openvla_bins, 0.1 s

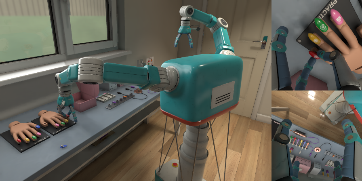R 328 -315 1285, -1 93 38, -82 21 -53, 126, tips 0 -73 123, 72 0 123, 0 72 123, -72 0 123. L -380 132 1026, -11 88 46, -60 31 -74, 7, tips 0 9 123, 78 0 120, 0 -11 123, -79 0 120. Base. Camera 560, 0 -93 -37

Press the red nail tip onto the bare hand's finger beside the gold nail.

128 128 128 128 128 128 255 128 128 128 128 128 128 128 128 128 128 128 128 128 128 128 131 129 126 0 128 128 128 128 128 128 128 128 128 128 128 128 128 128 128
